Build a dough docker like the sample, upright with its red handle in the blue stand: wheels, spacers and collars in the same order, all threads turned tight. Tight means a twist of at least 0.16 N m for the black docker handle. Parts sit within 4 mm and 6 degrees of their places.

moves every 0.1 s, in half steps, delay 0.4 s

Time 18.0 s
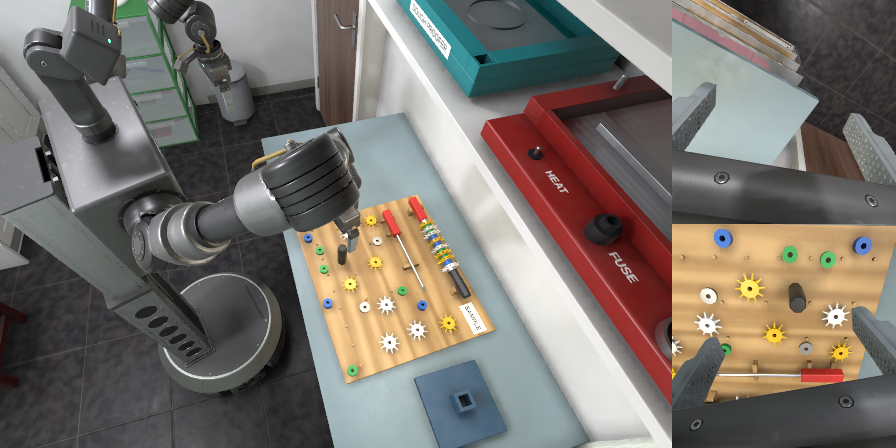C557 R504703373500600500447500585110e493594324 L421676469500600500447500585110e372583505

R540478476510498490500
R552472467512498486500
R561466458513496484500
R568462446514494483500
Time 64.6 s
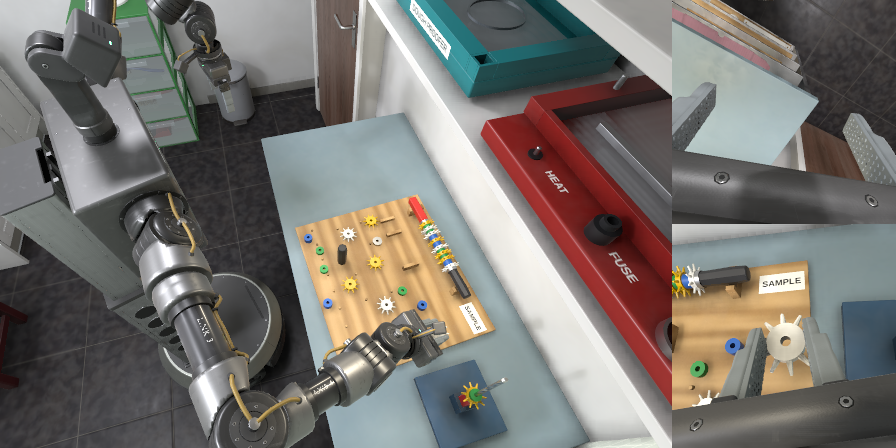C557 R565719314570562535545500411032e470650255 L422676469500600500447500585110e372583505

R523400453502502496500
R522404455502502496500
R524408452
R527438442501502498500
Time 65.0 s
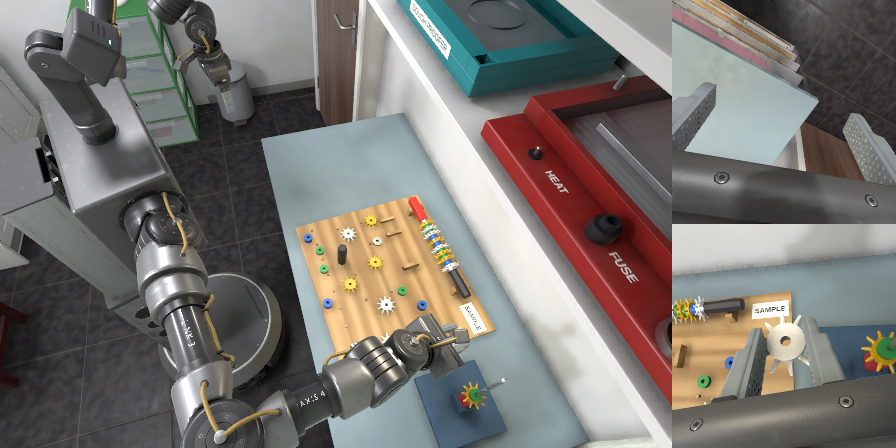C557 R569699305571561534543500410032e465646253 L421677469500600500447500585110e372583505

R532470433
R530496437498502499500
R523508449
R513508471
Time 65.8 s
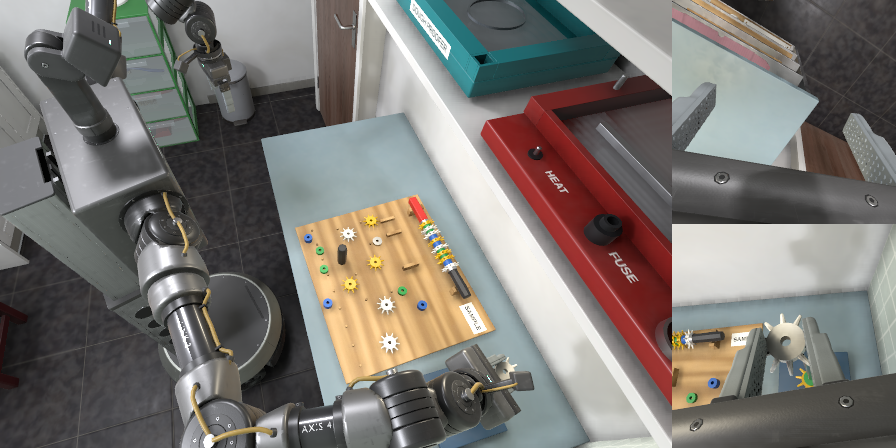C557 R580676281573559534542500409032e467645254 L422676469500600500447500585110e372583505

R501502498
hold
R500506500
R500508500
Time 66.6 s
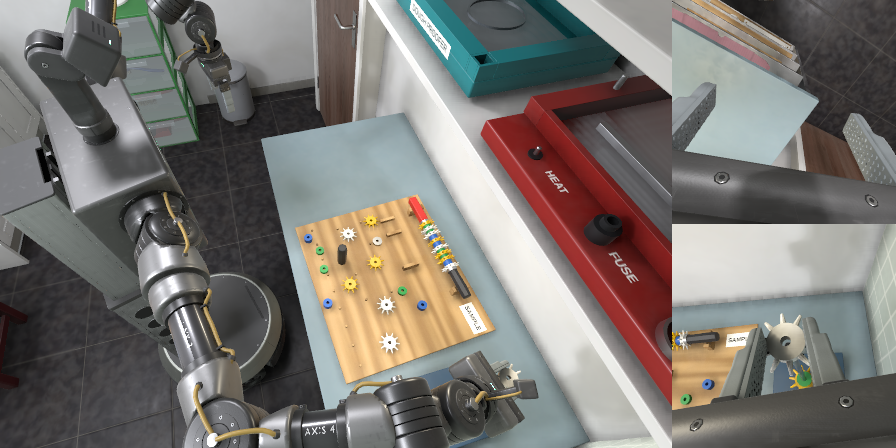C557 R580677281574559533541500409032e467645254 L422676469500600500447500585110e372583505

R497510501
R500512500
R500510500
hold
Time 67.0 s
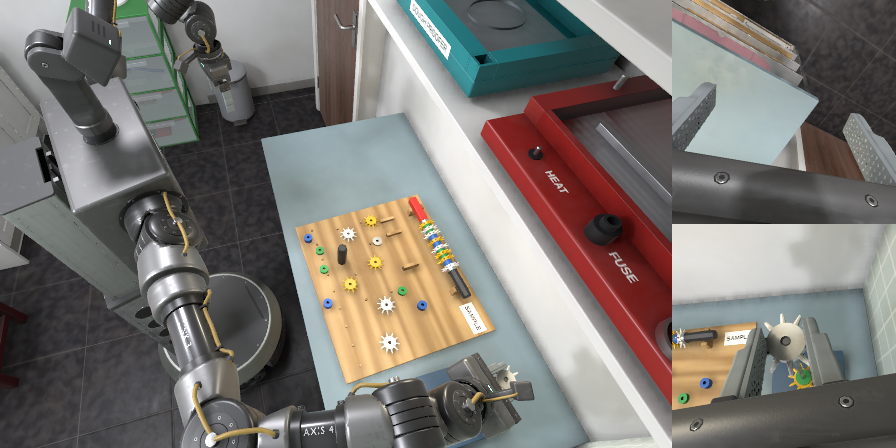C557 R580679280574559533541500409032e466645254 L422676469500600500447500585110e372583505

hold
hold
hold
R500520500498500508500
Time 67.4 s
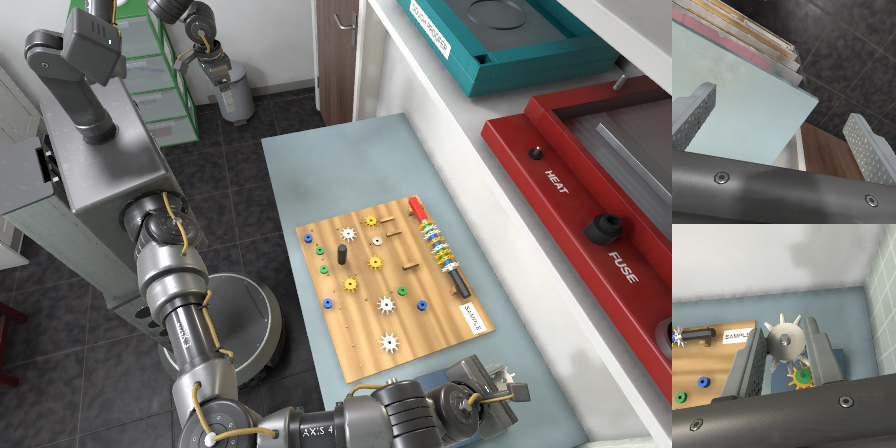C557 R580681280574559533541500409032e466645254 L421676469500600500447500585110e372583505

R502542501495500513500
R504570502494500511500
R504586500
R502602501499500502500
R500606500
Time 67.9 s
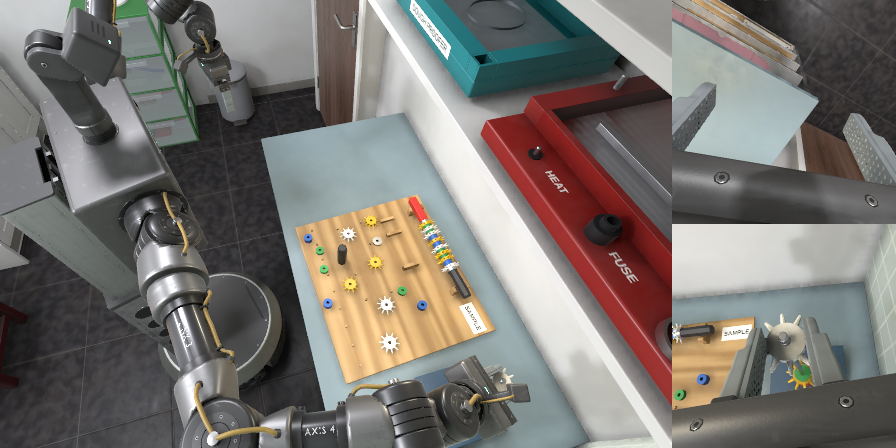C557 R579684280572562533542500409032e466645254 L421676469500600500447500585110e372583505

R500598500
R500584500
R500558500
R499536502500500500517
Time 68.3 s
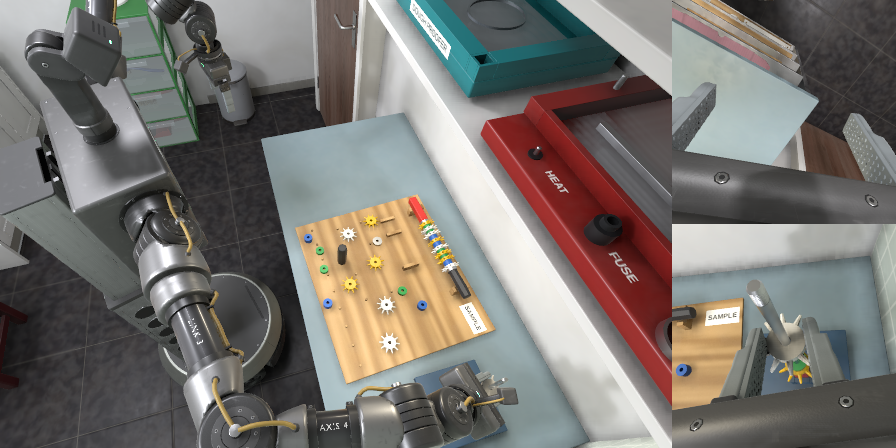C557 R580705280569565532542500409032e470649255 L421676469500600500447500585110e372583505

hold
R498504499
hold
R498498499
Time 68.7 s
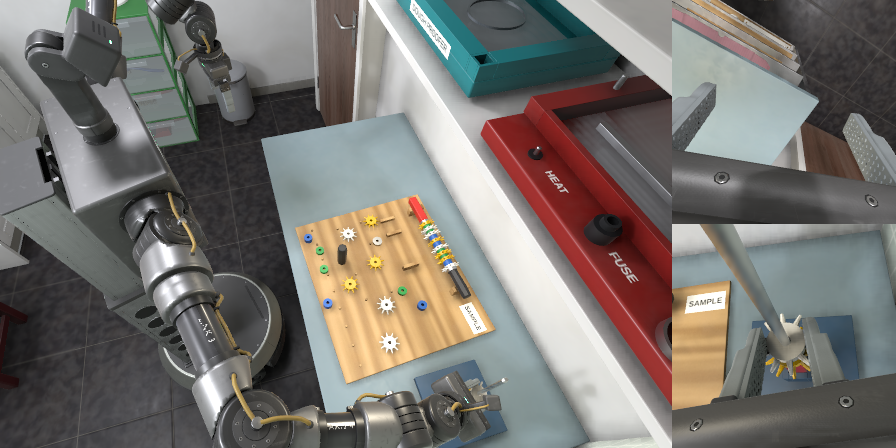C557 R581719281569565532542500409034e472652257 L422676469500600500447500585110e372583505

R487484495
R469472490
R438474489e446460473
R416488500500500500493e434456471
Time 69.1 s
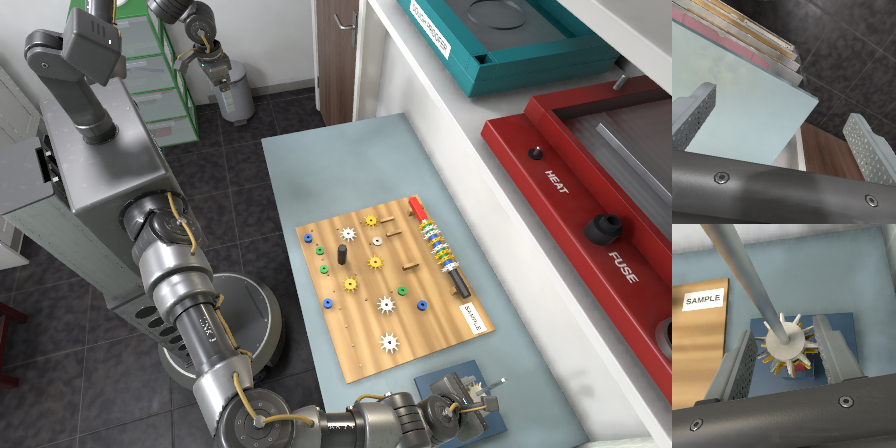C557 R580719280569565532542500409049e472652257 L421676469500600500447500585110e372583505

R429510539e459474483
R456530581e493500496
R477542606500498500500
R480546608500498500500
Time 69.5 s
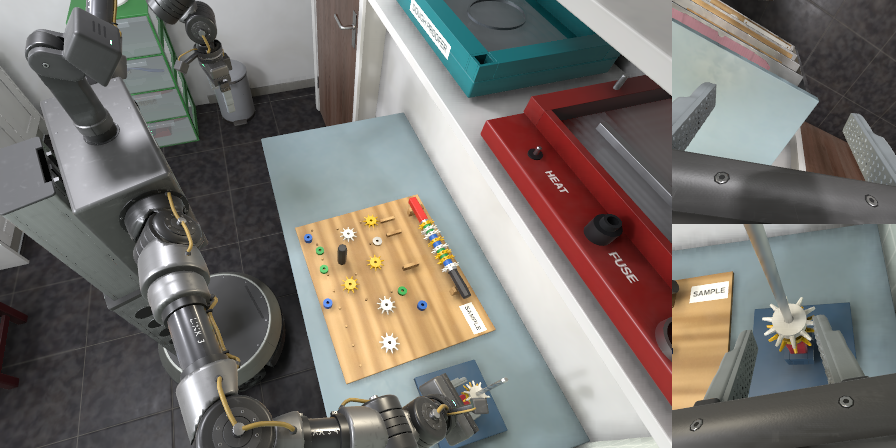C557 R569715279569565531541500409044e463645252 L422677469500600500447500585110e372583505

R478542608
R475540605
R474540607501498498500
R479540607
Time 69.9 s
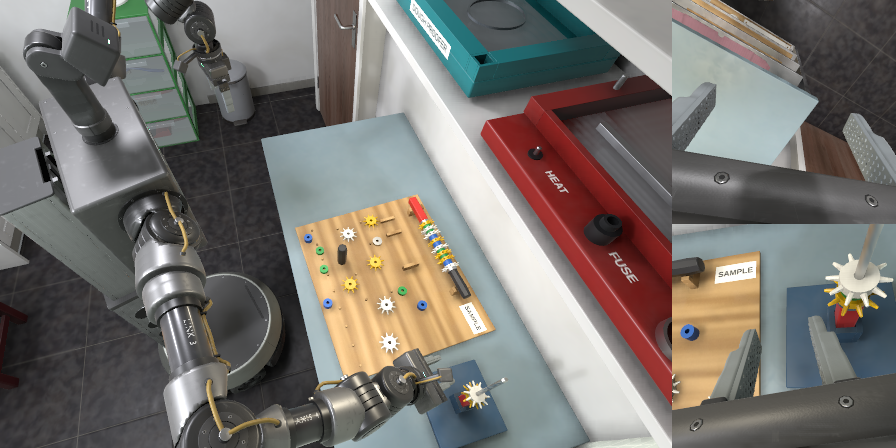C557 R562723298569565532542500409042e464646253 L422677470500600500447500585110e372583505

R479542607500498500500
R479542607
R476542608500498500500
R477540606
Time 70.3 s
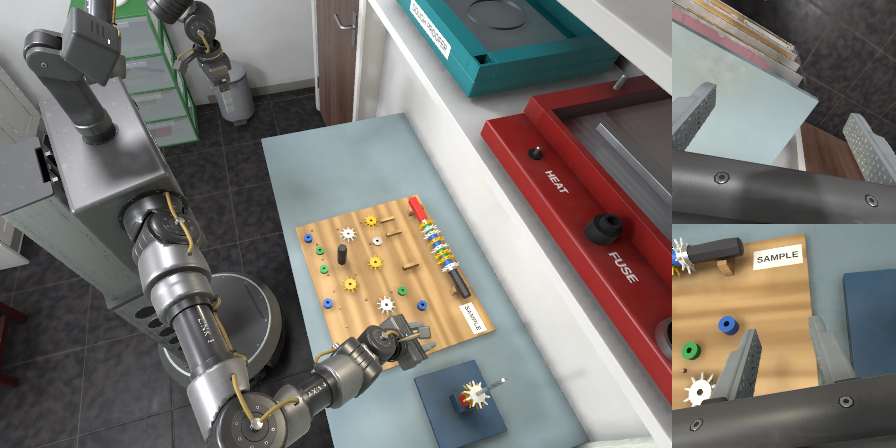C557 R558730317570564532542500409042e470652255 L421676469500600500447500585110e372583505

R479536598
R481532585
R489520551
hold
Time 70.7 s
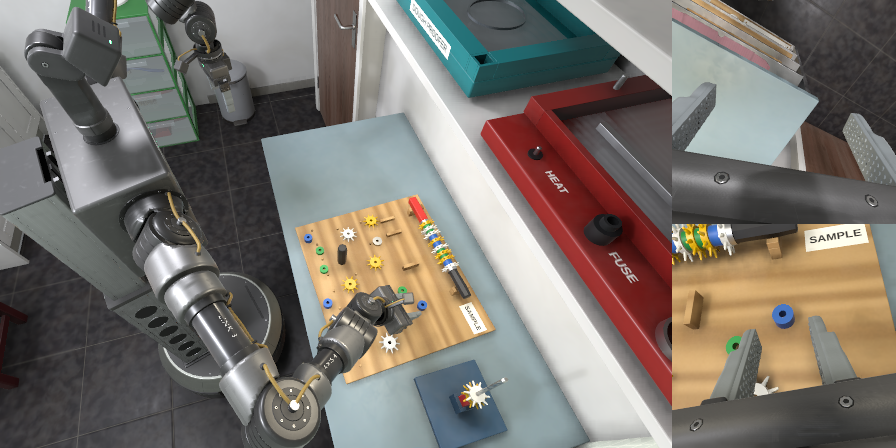C557 R553740342569564533543500410042e483666265 L421676469500600500447500585110e372583505

hold
hold
hold
R504512502
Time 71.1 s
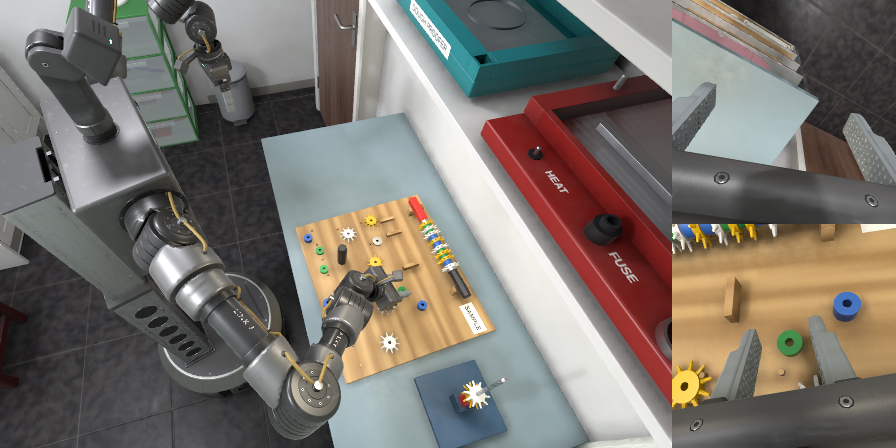C557 R551744354569564533543500410042e488673271 L422677470500600500447500585110e372583505

R509524505
R509530505500498500500
R507530504
R504526502
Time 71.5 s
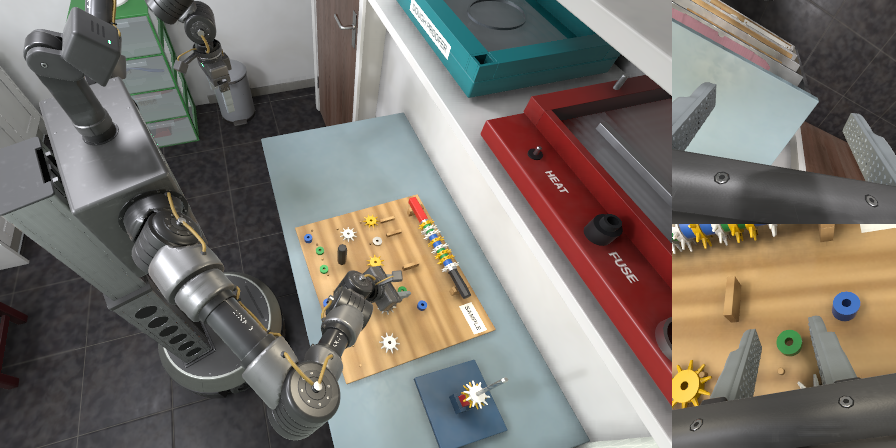C557 R551745354569564533543500410042e488674271 L421676469500600500447500585110e372583505

R500520500e505506507
R500510500
hold
R500500500
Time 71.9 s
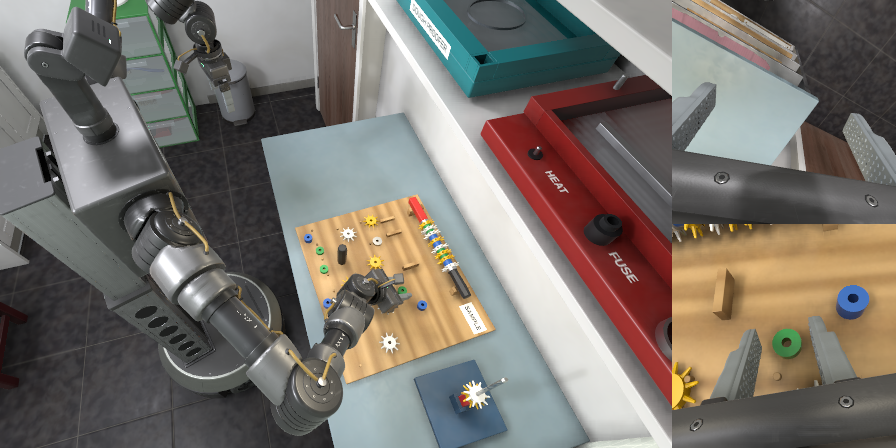C557 R552751354569564534544500410042e489677273 L422676469500600500447500585110e372583505

R500500500500500500460
R500500500500500500460
R500500500500500500460
R500500500500500500472
hold
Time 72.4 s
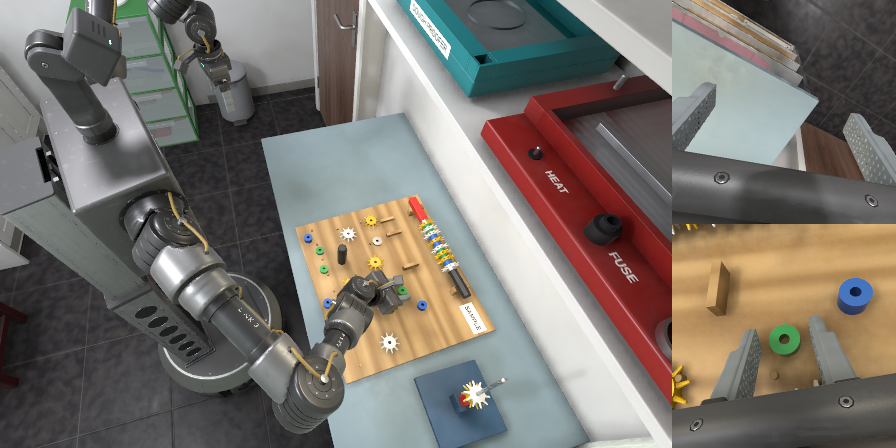C557 R552753355569564534544500410042e490677274 L421676469500600500447500585110e372583505

hold
R500496500
R500476500
R502452496
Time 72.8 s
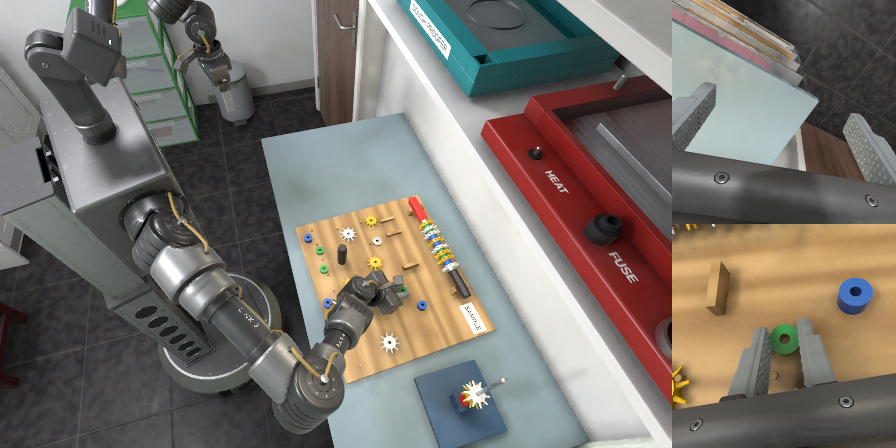C557 R552753355569564534544500410023e490677274 L421676469500600500447500585110e372583505

R508430477
R516416454501502498500
R523412437
R525414432
R528416427501500498500
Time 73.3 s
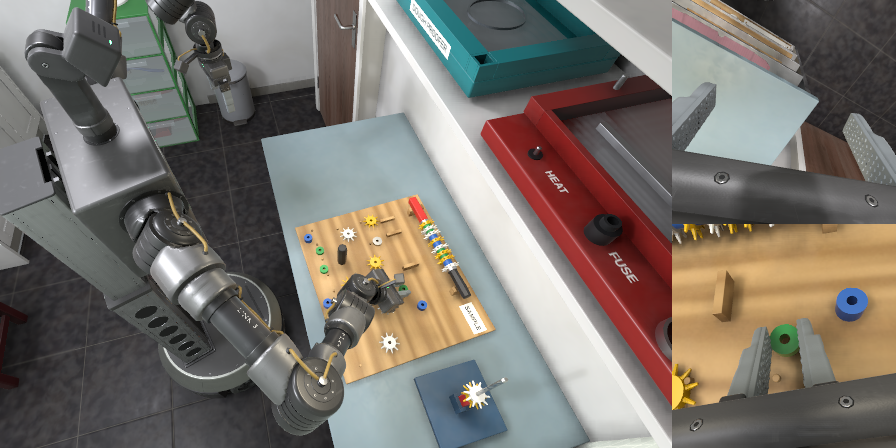C557 R553746354569564534544500410023e488673271 L422676469500600500447500585110e372583505

R528418427
R527418428501502498500
R529416429502502496500
R528418427
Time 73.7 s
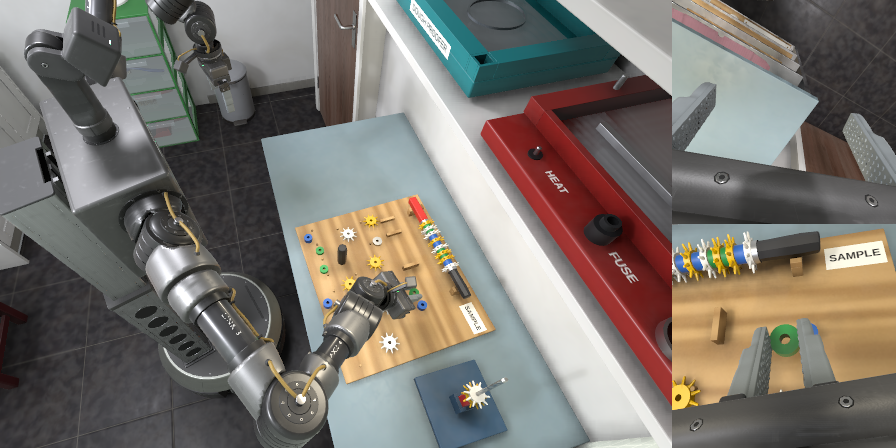C557 R558728341570563534544500410023e480660262 L421676469500600500447500585110e372583505

R528418427501500498500
R528416427501502498500
R527418428501502498500
R528416427501502498500
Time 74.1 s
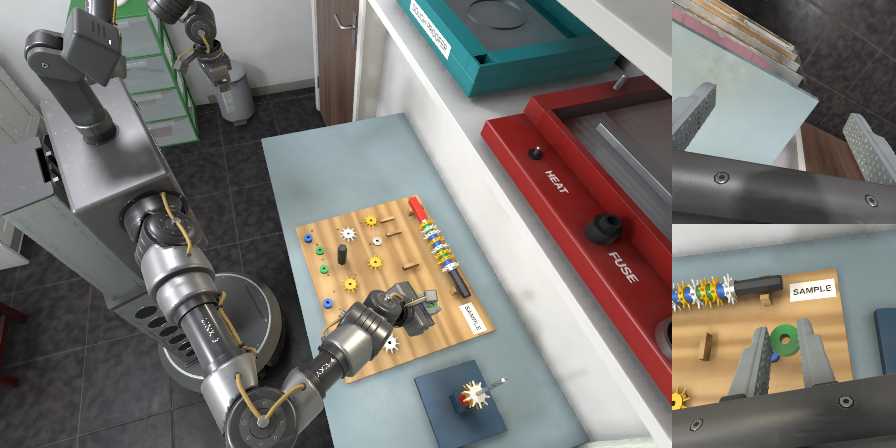C557 R563713327571562534543500410023e474654257 L421676469500600500447500585110e372583505

R528416427e488498493
R528416427501502498500
R530422428
R531446421499500497500
